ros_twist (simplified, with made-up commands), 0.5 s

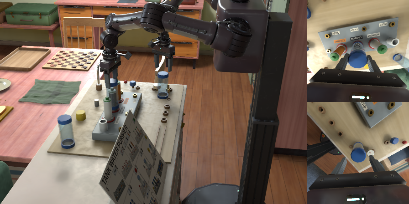R 383 -183 179, 0 0 -100, 86 -51 0, 71. L 592 52 191, 1 0 -100, 25 97 0, 57. Base. Camera 179 1505 922, 13 -86 -49, -99 -15 0

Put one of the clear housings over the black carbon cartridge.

right_twist: {linear: {x: 0.000, y: 0.000, z: 0.000}, angular: {x: 0.00, y: 0.00, z: 0.00}}
right_gripper: {position: 0.071}
left_twist: {linear: {x: -0.002, y: 0.000, z: -0.013}, angular: {x: 0.00, y: 0.00, z: -0.44}}
left_gripper: {position: 0.053}
cmd_vel: {linear: {x: 0.000, y: 0.000}, angular: {z: 0.000}}
